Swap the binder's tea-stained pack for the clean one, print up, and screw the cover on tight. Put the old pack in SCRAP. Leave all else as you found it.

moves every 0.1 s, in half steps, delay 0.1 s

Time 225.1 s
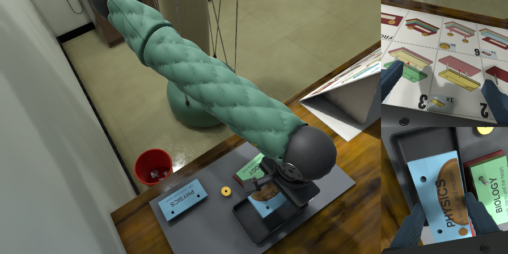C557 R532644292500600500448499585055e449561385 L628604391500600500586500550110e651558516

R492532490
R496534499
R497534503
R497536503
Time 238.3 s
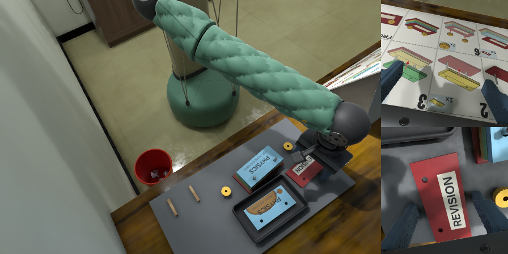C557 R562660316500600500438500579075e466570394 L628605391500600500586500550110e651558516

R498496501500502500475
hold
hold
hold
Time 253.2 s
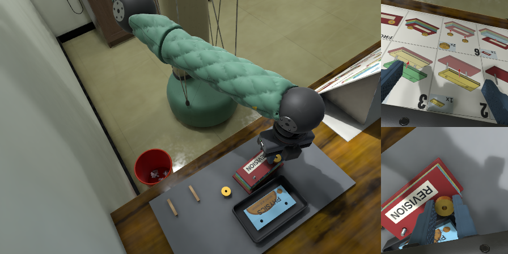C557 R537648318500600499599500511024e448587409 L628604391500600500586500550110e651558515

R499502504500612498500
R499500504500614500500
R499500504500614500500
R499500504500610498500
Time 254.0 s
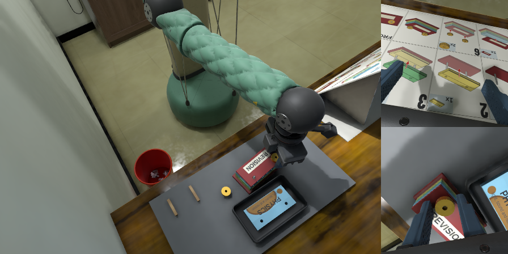C557 R538648319500600500514500401035e465595423 L628604391500600500586500550110e651558515

R498498500500492500500
R498498501500454500500
R498496501500412500500
R496496499500390500500
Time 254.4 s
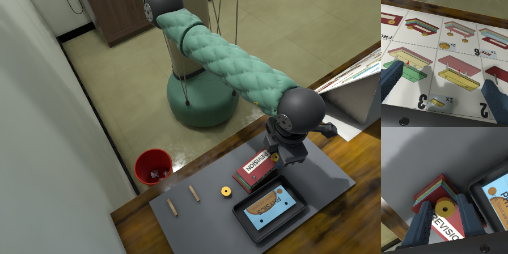C557 R538649319500600500527500404035e463595422 L628604391500600500586500550110e651558515

R496496499500390498500
R496496499500386498500e467468449
R496496501500388498500
R496496501500388500500
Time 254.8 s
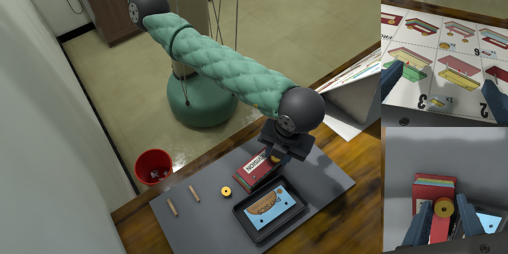C557 R538649318500600500589500455035e453591414 L628604391500600500586500550110e651558516

R498496500500388500500
R498496500500388498500
R498496501502386499500
R498494501500386500500
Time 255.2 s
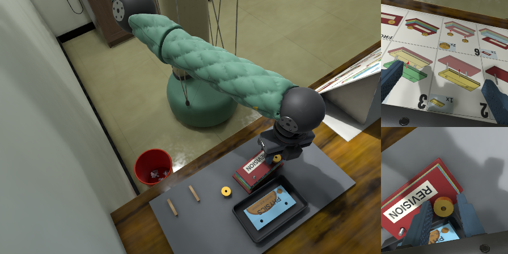C557 R538649318500600500594500534035e446586407 L628604391500600500586500550110e651558516

R498496501500388500500
R498496501500390498500
R498496500500386498500
R500496502500388500500
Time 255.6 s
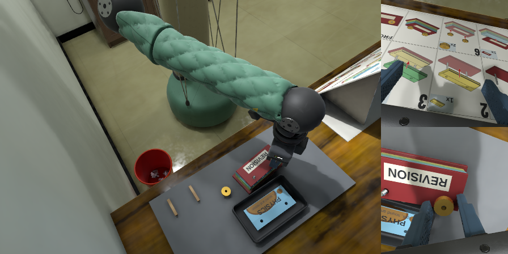C557 R537648318500600500527500596035e439578398 L628604391500600500586500550110e651558516

R498496500500388500500
R500496502500386500500e507462465
R498496501500390500500
R498496501500388500500
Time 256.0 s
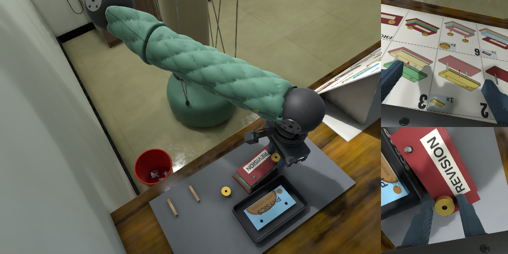C557 R538648318500600500456500590035e436572393 L628604391500600500586500550110e651558516

R500496502500388498500
R500494502500388498500
R499496504500386500500
R498496501500388500500
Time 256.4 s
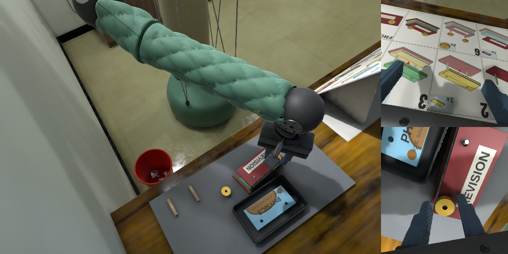C557 R538648318500600500402500518035e433564387 L628604391500600500586500550110e651558516

R498496501500394500500
R500496502500434498500
hold
R500496502500496500500
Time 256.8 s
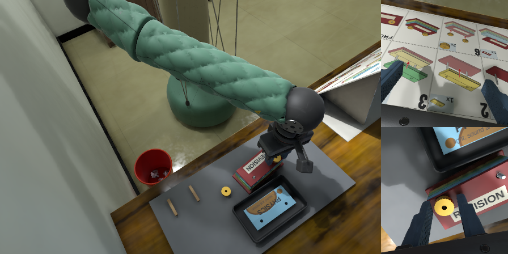C557 R537648318500600500408500460035e433561385 L628604391500600500586500550110e651558516

R500496502500500500481
hold
hold
hold
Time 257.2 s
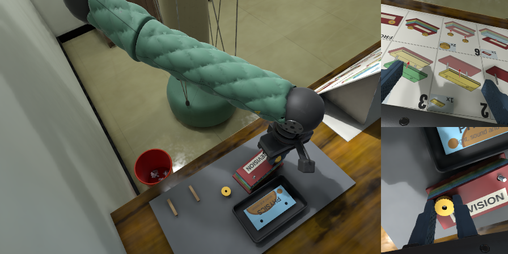C557 R538648318500600500409500459024e433561385 L628604391500600500586500550110e651558516

R500498502500508500500
R500498502500546500500
R500500502500588500500
R500500502500608500500
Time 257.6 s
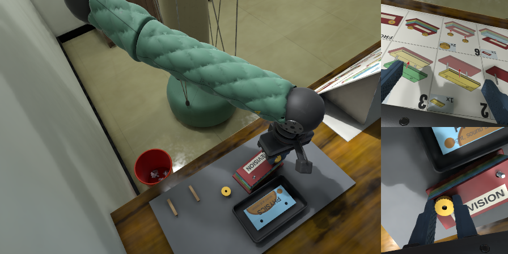C557 R538648318500600500402500481024e433563386 L628604391500600500586500550110e651558516

R500502502500610500500
R500502502500612500500
R499502504500612500500
R499502504500614500500
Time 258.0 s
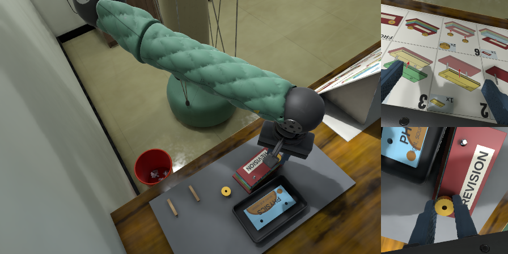C557 R537648318500600500419500559024e435570391 L628604391500600500586500550110e651558516

R499502504502612500500e534524521
R500502502500612498500
R500502502500614498500
R500502502500614500500
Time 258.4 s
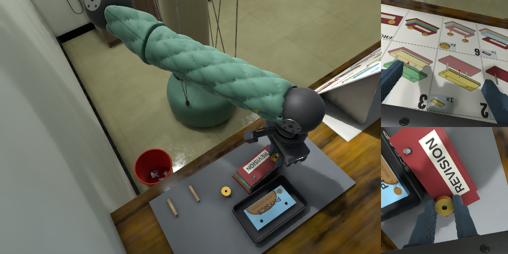C557 R537648318500600500478500598024e437574395 L628604391500600500586500550110e651558515

R500502502500614500500
R499502504500612500500
R499502504500612498500
R499502504500614498500
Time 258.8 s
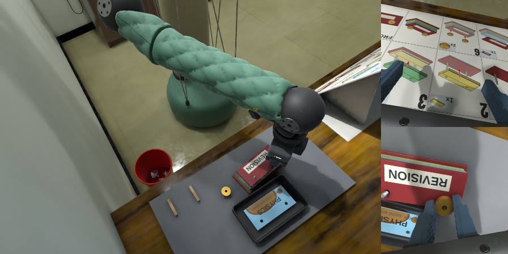C557 R537648318500600500557500582024e441581401 L628604391500600500586500550110e651558515

R500502502500612498500
R500502502502614499500e549518526
R499502504502614499500
R499502504500614500500
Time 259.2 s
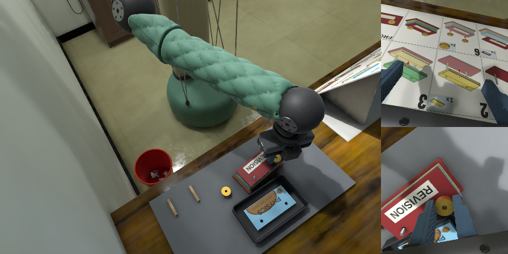C557 R537648318500600500599500513024e447587408 L628604391500600500586500550110e651558515

R499502504500614500500
R499502504500612500500
R499502504500614498500
R499500504500614498500e559508527
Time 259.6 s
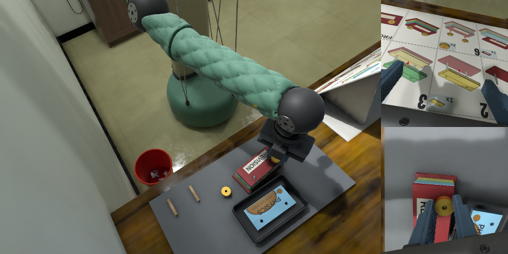C557 R537648318500600500576500435024e456592416 L628604391500600500586500550110e651558515

R499500504500606500511
R499500504500568500500
hold
R498496500500504500500
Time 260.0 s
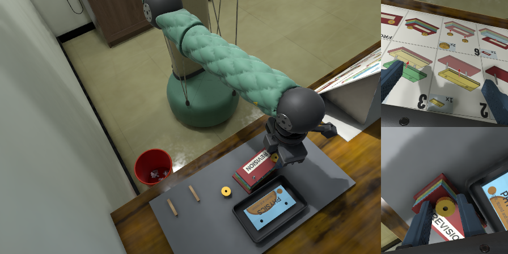C557 R538649319500600500516500401035e464595423 L628605391500600500586500550110e651558515

hold
hold
hold
R498496501500454500500
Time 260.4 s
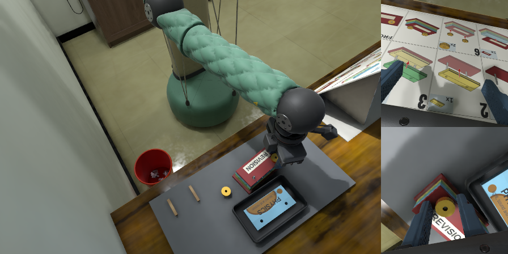C557 R538649318500600500515500401035e465595423 L628604391500600500586500550110e651558515

R498496501500408500500
R494496499500390498500e463472448
R496496499500386498500
R496496499500388498500
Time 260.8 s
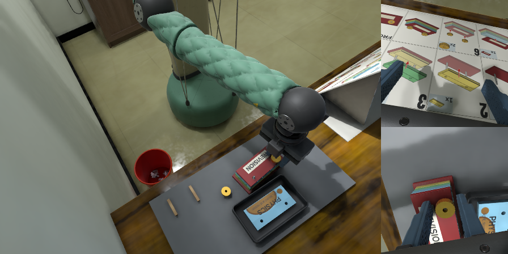C557 R538649318500600500577500437035e455592416 L628604391500600500586500550110e651558516

R498498501500388500500
R496498501500388500500
R498496500500386498500
R498496500500386498500
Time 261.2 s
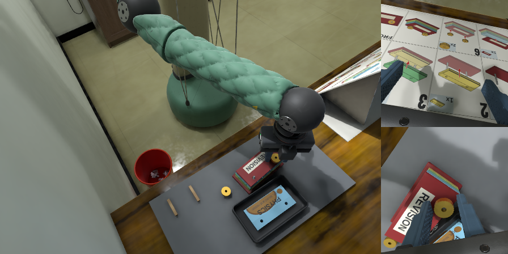C557 R538649319500600500600500505035e449588410 L628604391500600500586500550110e651558516

R498496501500388500500e487462453
R498494501500390500500
R496496501500386500500
R498496500502388499500
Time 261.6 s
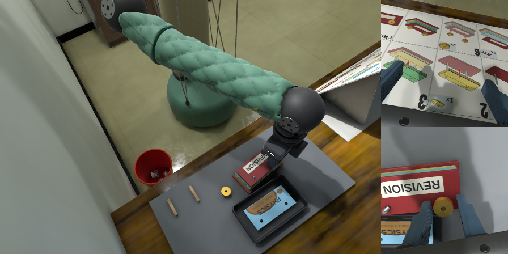C557 R538649319500600500564500577035e442582402 L628604391500600500586500550110e651558516

R498496501502388500500
R500494502500390498500
R500496502500386498500
R500496502500388500500
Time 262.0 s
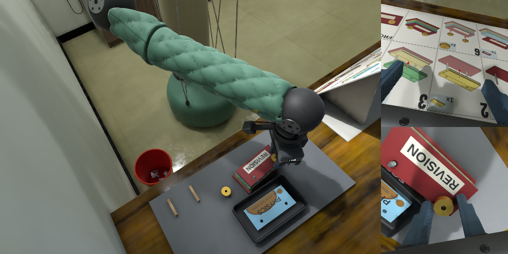C557 R537649318500600500486500599035e437575396 L628604391500600500586500550110e651558516

R498496501500388500500
R498496501500388498500
R498496501500386498500
R500496502498388500500
